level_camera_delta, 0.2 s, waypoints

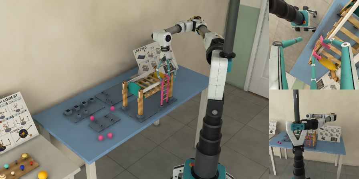R 228 1064 1899, 11 99 -11, -73 16 66, 84, tips 0 -55 200, 36 23 199, -42 20 199. Base. Camera 1296, 0 52 85, 100 0 0

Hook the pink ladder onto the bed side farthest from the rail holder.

R500504499500500500485t500501500i488497498m511499499 B500500500
